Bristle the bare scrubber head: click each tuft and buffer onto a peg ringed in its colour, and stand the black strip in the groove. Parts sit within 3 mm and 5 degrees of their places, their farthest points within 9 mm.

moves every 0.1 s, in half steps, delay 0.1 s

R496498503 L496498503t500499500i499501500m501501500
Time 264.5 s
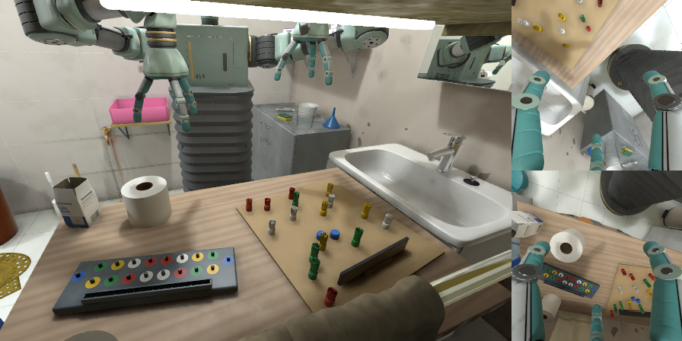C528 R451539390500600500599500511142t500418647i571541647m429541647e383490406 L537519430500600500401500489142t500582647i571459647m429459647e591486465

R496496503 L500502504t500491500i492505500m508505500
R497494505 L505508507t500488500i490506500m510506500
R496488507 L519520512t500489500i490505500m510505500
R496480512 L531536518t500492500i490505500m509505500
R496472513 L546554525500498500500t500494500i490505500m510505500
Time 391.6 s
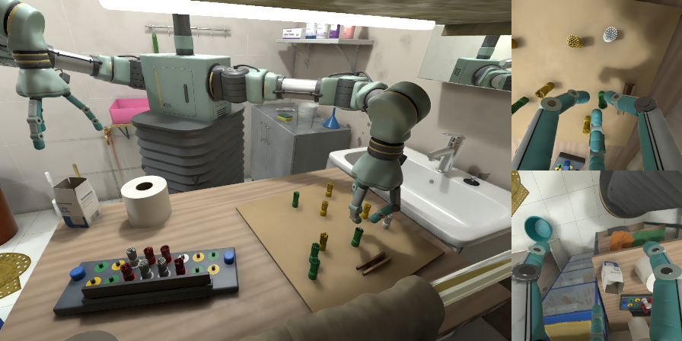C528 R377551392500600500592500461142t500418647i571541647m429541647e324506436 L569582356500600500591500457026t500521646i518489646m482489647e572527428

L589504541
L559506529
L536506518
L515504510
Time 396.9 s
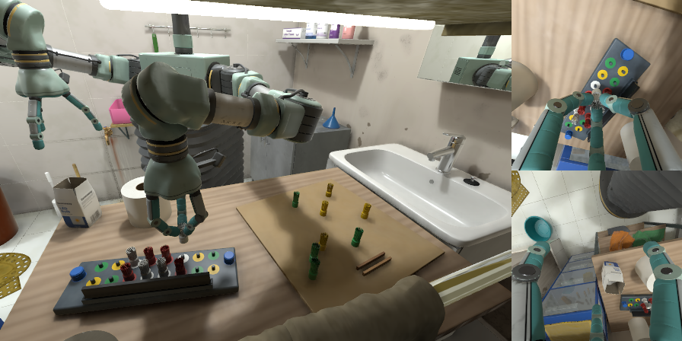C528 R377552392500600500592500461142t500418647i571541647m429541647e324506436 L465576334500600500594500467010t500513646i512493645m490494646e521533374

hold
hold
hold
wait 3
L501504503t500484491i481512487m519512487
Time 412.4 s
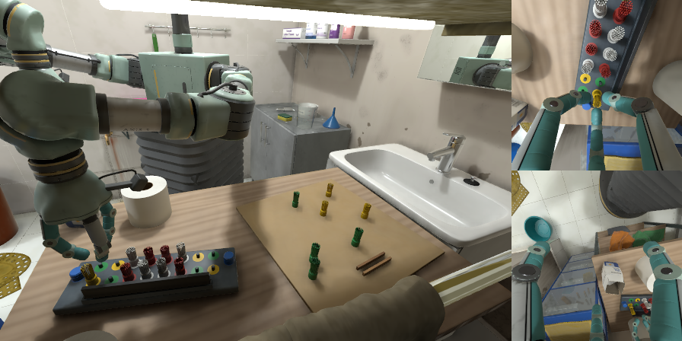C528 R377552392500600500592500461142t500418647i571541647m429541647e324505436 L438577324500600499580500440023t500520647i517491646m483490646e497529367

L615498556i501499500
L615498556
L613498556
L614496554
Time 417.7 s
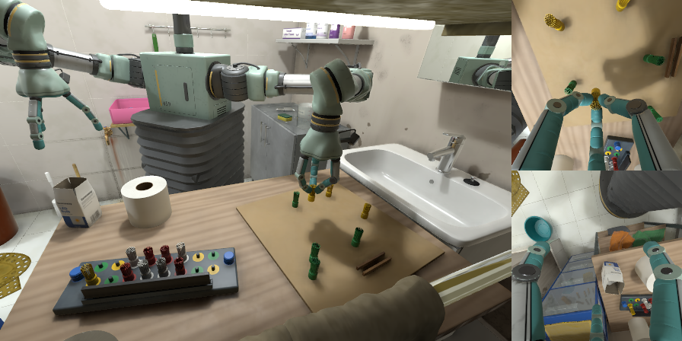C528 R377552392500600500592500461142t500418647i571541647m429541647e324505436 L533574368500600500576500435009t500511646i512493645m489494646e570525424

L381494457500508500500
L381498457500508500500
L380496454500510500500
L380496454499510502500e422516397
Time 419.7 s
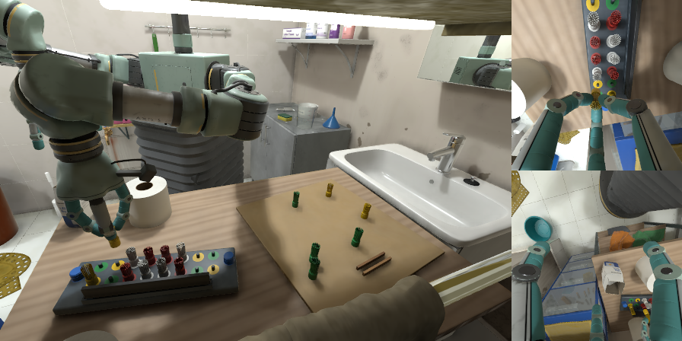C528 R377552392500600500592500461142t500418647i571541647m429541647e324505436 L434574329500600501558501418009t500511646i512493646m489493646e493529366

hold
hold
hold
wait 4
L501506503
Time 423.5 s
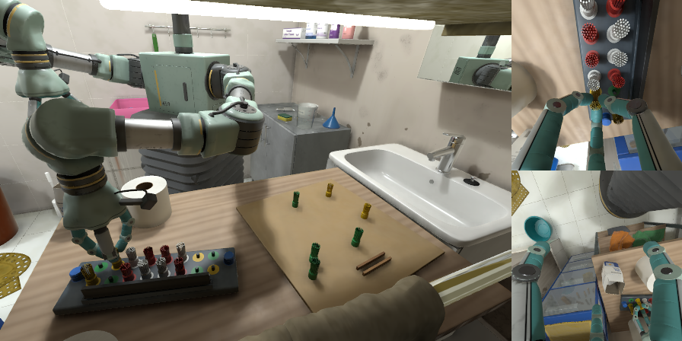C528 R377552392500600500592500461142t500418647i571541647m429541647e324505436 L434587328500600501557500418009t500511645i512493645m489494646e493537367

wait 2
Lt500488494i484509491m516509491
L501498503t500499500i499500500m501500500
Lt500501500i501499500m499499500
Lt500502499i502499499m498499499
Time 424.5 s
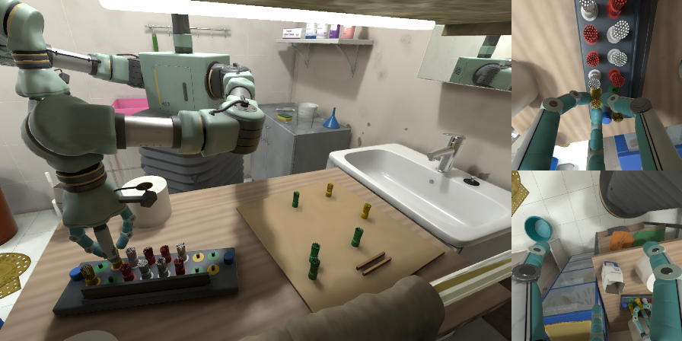C528 R377552392500600500592500461142t500418647i571541647m429541647e324505436 L435585329500600500557500418018t500515645i515491645m486492646e493535367

L548456528t500503501i501500501m498499501
L576468544t500503501
L600486556t500504501i502499501m497499501
L611494564m498499500
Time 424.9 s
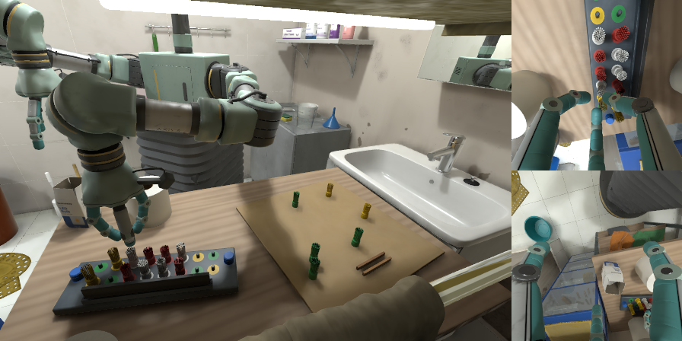C528 R377551392500600500592500461142t500418647i571541647m429541647e324505436 L446579335500600500557500418022t500519646i517490646m484491647e507533369

L615498565m498499500
L615498565
L613498565
L612496566
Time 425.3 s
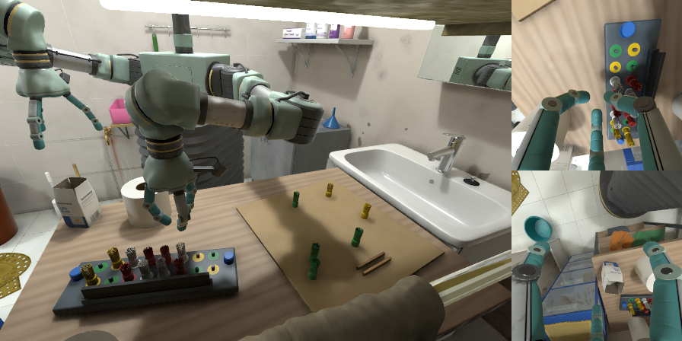C528 R377551392500600500592500461142t500418647i571541647m429541647e324505436 L467579346500600500557500418025t500521647i518490646m482490647e529534377

L614496567i501500500
L614496567
L615498565
L613498565
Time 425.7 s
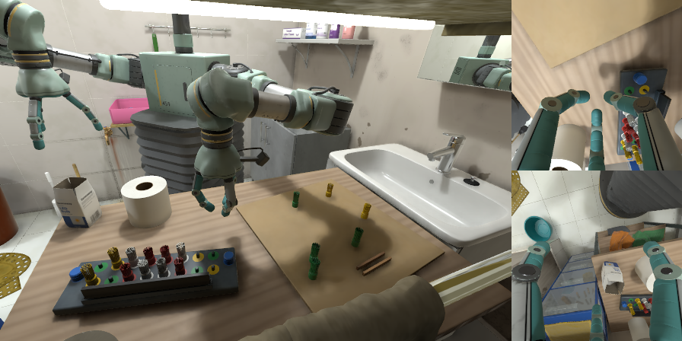C528 R377551392500600500592500461142t500418647i571541647m429541647e324505436 L488579358500600500557500418026t500521647i518490646m482490647e548533391

L612498566
L613496565
L613496565
L613496565
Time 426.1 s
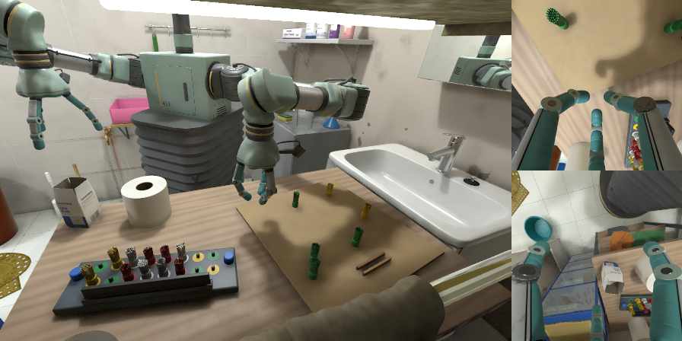C528 R377551392500600500592500461142t500418647i571541647m429541647e324505436 L508579369500600500557500418026t500521647i518490646m482490647e564529411

L612498566
L612498566
L614498567
L614496567
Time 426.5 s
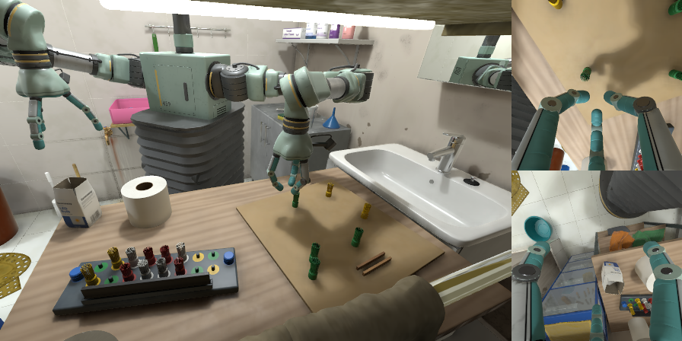C528 R377551392500600500592500461142t500418647i571541647m429541647e324505436 L529579381500600500557500418026t500521647i518490646m482490647e574522435

L615498565
L613498565
L604504560
L590508553
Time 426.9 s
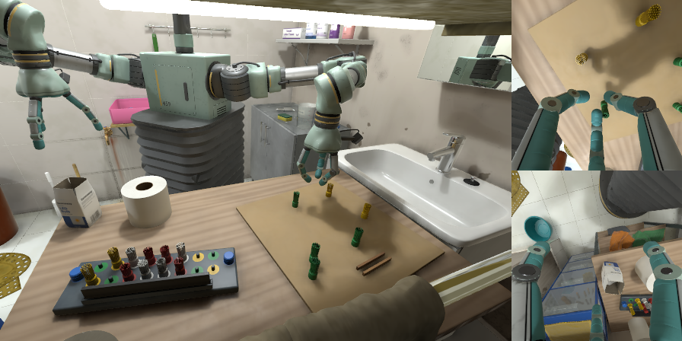C528 R377551392500600500592500461142t500418647i571541647m429541647e324505436 L549579392500600500557500418026t500521647i518490646m482490647e576515457

L566514539
L540516524
L519514512
hold
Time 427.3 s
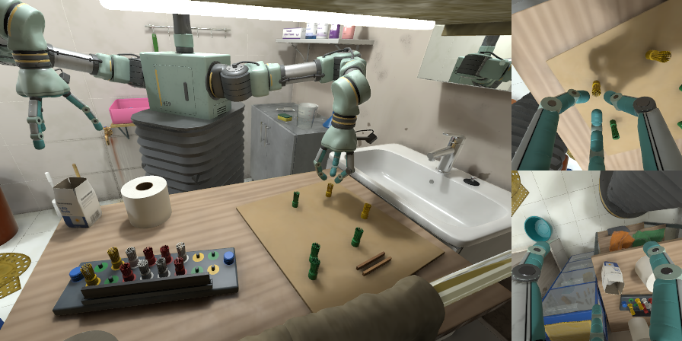C528 R377551392500600500592500461142t500418647i571541647m429541647e324505436 L558583397500600500557500418026t500521647i518490646m482490647e575514465

hold
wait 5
L498502504
L498508504
L496518503
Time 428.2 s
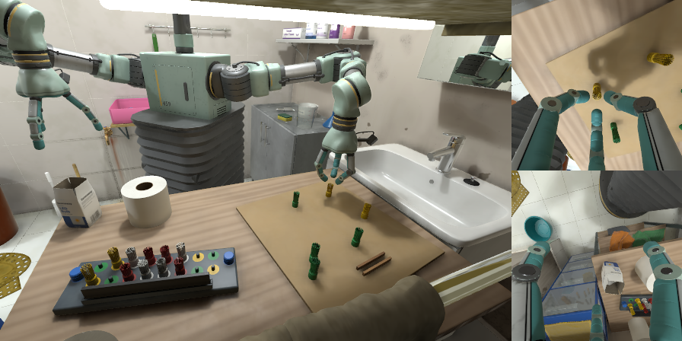C528 R377551392500600500592500461142t500418647i571541647m429541647e324505436 L559583397500600500557500418026t500521647i518490646m482490647e575514465

L497524501
L497526501t500495500i496502500m504502500
L499522502
L499514502t500495500i496502500m504502500
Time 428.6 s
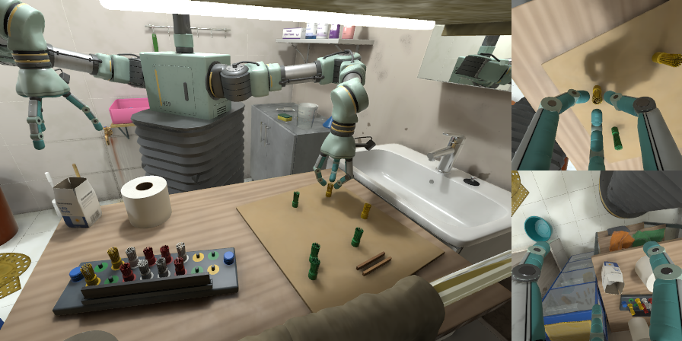C528 R377551392500600500592500461142t500418647i571541647m429541647e324505436 L559588397500600501557500418022t500518647i517491647m483490647e576515464

Lt500495500i496502500m505503500
Lt500495500i496502500
Lt500495500i496502500m505503500
Lt500495497i494504496m507504496
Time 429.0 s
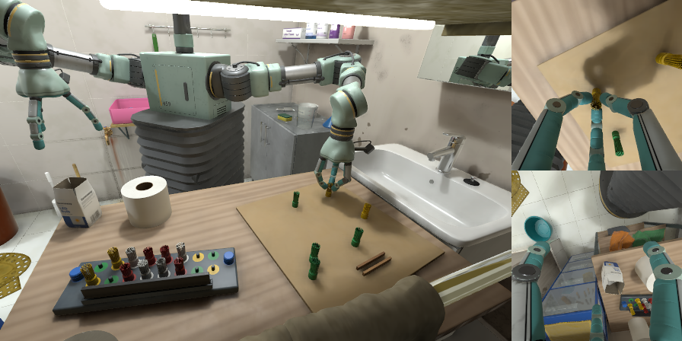C528 R377551392500600500592500461142t500418647i571541647m429541647e324505436 L559590397500600500557500418013t500513647i513492647m487492647e576516464

Lt500486492i482510489m518511488
L499492502t500478486i472516479m528516478
L499482502t500476485i471517477m529517476
L496466500498502499500t500477485
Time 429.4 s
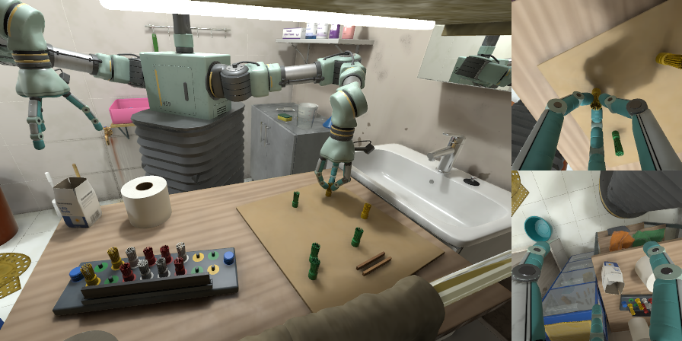C528 R377552392500600500592500461142t500418647i571541647m429541647e324505436 L559589397500600500557500418010t500512646i512493646m489494646e576515464

L487446496498506499500m529516477
L468434480500512500500
L443432461500520500500e500490442
L417446442500524500500e501506411
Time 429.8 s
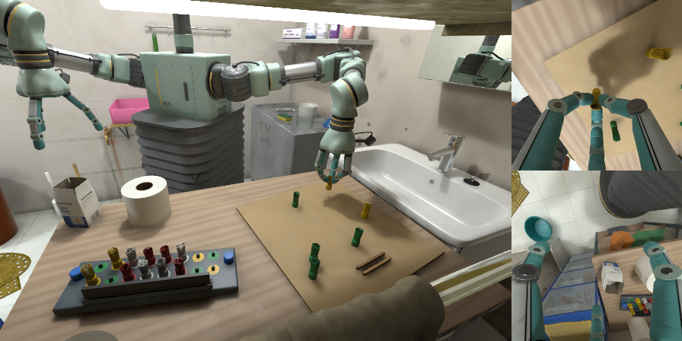C528 R377551392500600500592500461142t500418647i571541647m429541647e324505436 L555580395500600500553500415009t500511646i512493646m489494646e575512460

L402464432500526500500e497520387
L393480427500526500500
L390492424500526500500
L390496424500526500500
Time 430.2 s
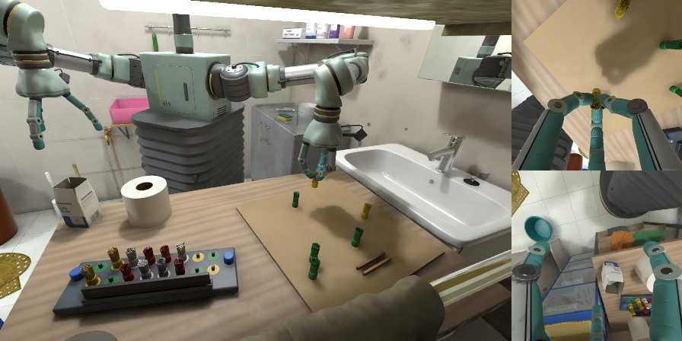C528 R377551392500600500592500461142t500418647i571541647m429541647e324505436 L538574382501600500539500408009t500511646i512493646m489494646e574516439

L390498424499526502500
L390496424499526502500
L390498424499526502500
L390498424500526500500
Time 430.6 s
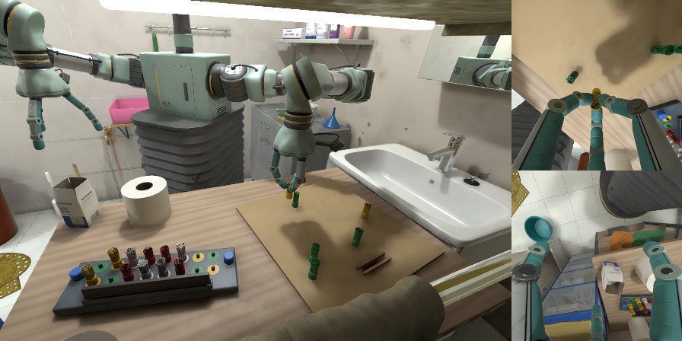C528 R377552392500600500592500461142t500418647i571541647m429541647e324505436 L519574368500600500523500403009t500511646i512493646m489494646e566528414

L390498424500526500500
L390496424498526499500
L389496426498526499500e405512398
L389496426498526499500e403496408
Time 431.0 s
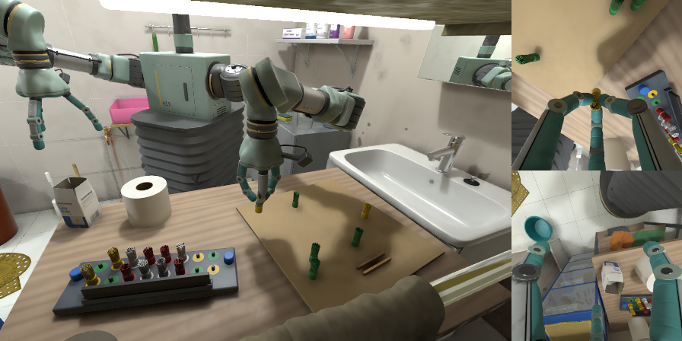C528 R377552392500600500592500461142t500418647i571541647m429541647e324505436 L499574354500600501507501400009t500511646i512493646m489494646e550536393

L390496424498526499500e399482415
L398498430499524502500e404486428
L414502440497518501500e413488442
L435504455499512502500
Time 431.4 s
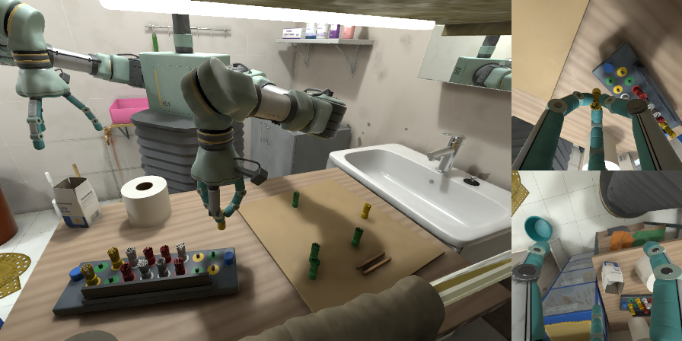C528 R377552392500600500592500461142t500418647i571541647m429541647e324505436 L480575340500600501491501400009t500511646i512493646m489494646e533533379

L458508473
L478506487
hold
L497498501498500499500
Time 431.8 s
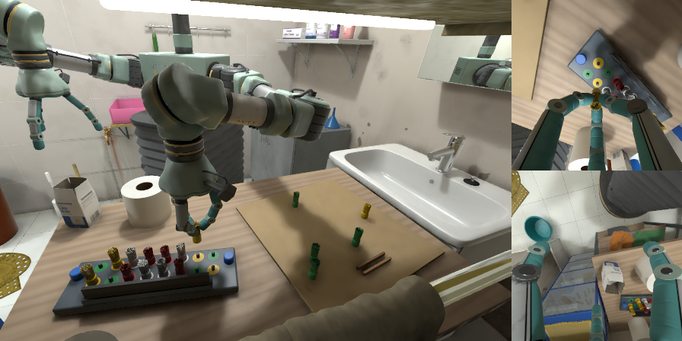C528 R377551392500600500592500461142t500418647i571541647m429541647e324505436 L473576335500600501488500401009t500511646i512493646m489494646e527533376

hold
hold
hold
hold
